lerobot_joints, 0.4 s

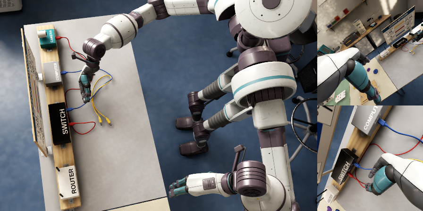R joints 54 31 -46 92 70 -66 117, 728 4 95, 1 96 -28, 28 -27 -92, 10, tips 22 36 153, 23 79 155, 9 54 93. L joints 0 69 68 129 88 -108 21, 373 535 526, 0 0 -100, -100 0 0, 119, tips 21 14 152, 30 -130 154, 6 -130 154. Torso joints 524. Base. Camera 662 674 1711, -16 -35 -92, -98 13 12
{"right_j1.pos": 53.8, "right_j2.pos": 31.3, "right_j3.pos": -45.7, "right_j4.pos": 91.9, "right_j5.pos": 69.6, "right_j6.pos": -66.4, "right_j7.pos": 117.2, "right_grip.pos": 8, "right_thumb_x.pos": 21.8, "right_thumb_y.pos": 36.4, "right_thumb_z.pos": 153.1, "right_index_x.pos": 23.4, "right_index_y.pos": 79.3, "right_index_z.pos": 155.0, "right_middle_x.pos": 8.7, "right_middle_y.pos": 54.1, "right_middle_z.pos": 92.9, "left_j1.pos": 0.4, "left_j2.pos": 68.9, "left_j3.pos": 67.8, "left_j4.pos": 129.3, "left_j5.pos": 88.4, "left_j6.pos": -107.8, "left_j7.pos": 20.6, "left_grip.pos": 100, "left_thumb_x.pos": 21.4, "left_thumb_y.pos": 13.6, "left_thumb_z.pos": 151.9, "left_index_x.pos": 29.9, "left_index_y.pos": -129.6, "left_index_z.pos": 153.6, "left_middle_x.pos": 5.8, "left_middle_y.pos": -130.1, "left_middle_z.pos": 154.5, "t1.pos": 524.3, "forward.pos": 0.0, "left.pos": 0.0, "turn_left.pos": 0.0}

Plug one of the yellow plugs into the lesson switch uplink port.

{"right_j1.pos": 56.3, "right_j2.pos": 32.5, "right_j3.pos": -51.8, "right_j4.pos": 96.3, "right_j5.pos": 58.6, "right_j6.pos": -64.5, "right_j7.pos": 103.0, "right_grip.pos": 8, "right_thumb_x.pos": 21.0, "right_thumb_y.pos": 35.7, "right_thumb_z.pos": 152.8, "right_index_x.pos": 23.5, "right_index_y.pos": 79.5, "right_index_z.pos": 154.2, "right_middle_x.pos": 8.7, "right_middle_y.pos": 54.0, "right_middle_z.pos": 93.4, "left_j1.pos": 0.4, "left_j2.pos": 68.8, "left_j3.pos": 67.8, "left_j4.pos": 129.3, "left_j5.pos": 88.4, "left_j6.pos": -107.7, "left_j7.pos": 20.5, "left_grip.pos": 100, "left_thumb_x.pos": 21.4, "left_thumb_y.pos": 13.6, "left_thumb_z.pos": 151.9, "left_index_x.pos": 29.9, "left_index_y.pos": -129.6, "left_index_z.pos": 153.6, "left_middle_x.pos": 5.8, "left_middle_y.pos": -130.1, "left_middle_z.pos": 154.5, "t1.pos": 524.3, "forward.pos": 0.0, "left.pos": 0.0, "turn_left.pos": 0.0}
